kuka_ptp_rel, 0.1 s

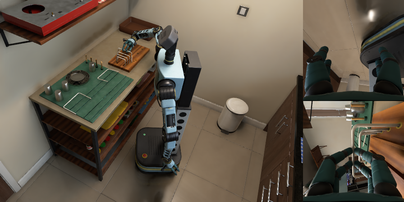R joints 79 95 -115 60 5 95 -120, 359 -516 972, 46 87 -19, -12 -15 -98, 0, tips 19 -8 131, 19 9 131, -19 8 131, -19 -8 130. L joints -13 33 -75 44 -124 17 -21, -64 328 419, -31 -5 -95, 70 -68 -19, 112, tips 19 66 131, 19 -66 131, -19 -66 131, -19 66 131. Torso joints 683. Base. Camera 292 1220 2128, -9 -69 -72, -99 3 10

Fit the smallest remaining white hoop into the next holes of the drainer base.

R: PTP_REL {A1 -0.21, A2 -0.20, A3 -0.24, A4 -0.13, A5 0.28, A6 -0.01, A7 -0.34}
R: GRIP(0.0)
